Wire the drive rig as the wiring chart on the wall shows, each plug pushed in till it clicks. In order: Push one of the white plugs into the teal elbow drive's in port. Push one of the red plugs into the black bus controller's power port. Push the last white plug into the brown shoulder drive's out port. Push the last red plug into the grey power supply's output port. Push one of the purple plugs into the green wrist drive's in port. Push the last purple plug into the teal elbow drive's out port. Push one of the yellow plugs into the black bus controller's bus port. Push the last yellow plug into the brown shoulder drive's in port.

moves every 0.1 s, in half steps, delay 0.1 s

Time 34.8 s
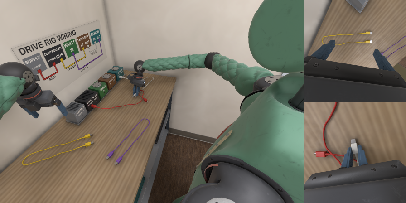C539 R469663465480594472418500557015e606598474 L391609357499598517600500509110e395578223

hold
hold
R498476504
R493454510500504500500
R485432520500520500500
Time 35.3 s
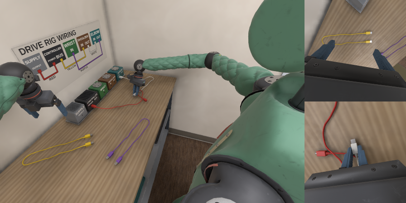C539 R468659466480594472418500558015e606597474 L391609357499598517600500509110e395578223

R477422529500542500500
R467432542500560500500e477474503
R457450555500574500500e469478502
R451474564500580500500e459488500
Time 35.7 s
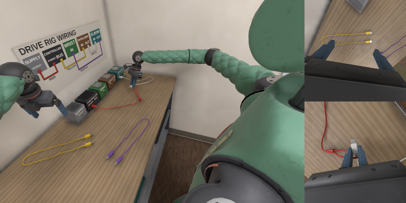C539 R461646475471594482449500586015e604591475 L391609357499598517600500509110e395578223

R448494567502580501500e449496498
R442510564502582501500e437502495
R440518559502580501500
R438528549502570501500
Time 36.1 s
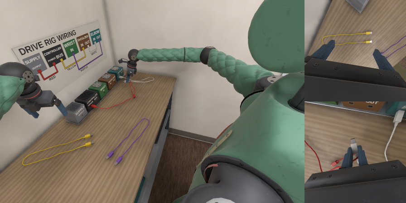C539 R449647489466594501505501600015e594590475 L391609357499598517600500509110e395578223

R438536539502554501500
R448536526502530501500
R462526517502510501500
R482514507
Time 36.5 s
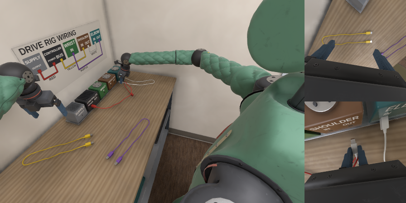C539 R437654495468594510531500595015e582593472 L391609357499598517600500509110e395578223

hold
hold
hold
hold
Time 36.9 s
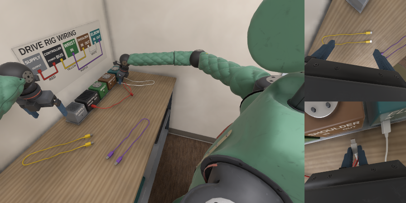C539 R437655495467594511530500595015e581593472 L391609357499598517600500509110e395578223

hold
R502498501
R504498502
hold
hold
